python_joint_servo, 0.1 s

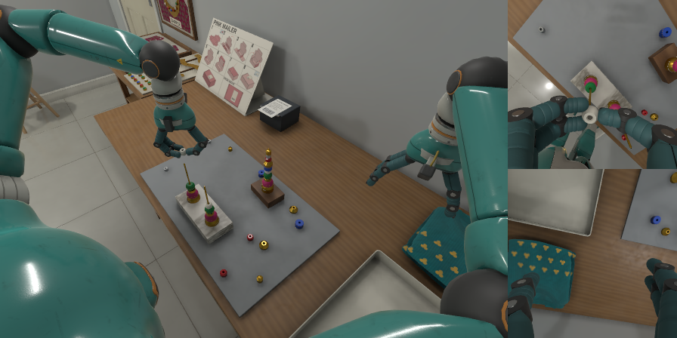R joints 117 71 -66 68 97 -107 -65, 595 -343 224, 0 1 -100, 0 100 1, 126, tips 0 -75 146, 12 74 147, -12 74 147. L joints 150 69 -103 115 -60 80 9, 428 137 201, 1 1 -100, 50 -87 -1, 9, tips 0 14 129, 12 -12 131, -12 -13 131. Torso joints 385. Base. Camera 135 -301 642, 56 43 -71, 59 -80 -2
right.servo_j([2.044, 1.247, -1.158, 1.181, 1.695, -1.876, -1.136])
right.gripper.move(0.126)
right.move_thumb(0.000, -0.075, 0.146)
right.move_index(0.012, 0.074, 0.147)
right.move_middle(-0.012, 0.074, 0.147)
left.servo_j([2.620, 1.208, -1.799, 2.013, -1.043, 1.404, 0.155])
left.gripper.move(0.009)
left.move_thumb(0.000, 0.014, 0.129)
left.move_index(0.012, -0.012, 0.131)
left.move_middle(-0.012, -0.013, 0.131)
torso.move(0.385)
base.move(0.000, 0.000, 0.000)

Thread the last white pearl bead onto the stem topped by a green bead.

right.servo_j([2.042, 1.247, -1.159, 1.181, 1.694, -1.875, -1.135])
left.servo_j([2.624, 1.213, -1.799, 2.033, -1.035, 1.403, 0.170])
left.gripper.move(0.000)
left.move_thumb(0.000, 0.012, 0.128)
left.move_index(0.012, -0.011, 0.130)
left.move_middle(-0.012, -0.010, 0.130)
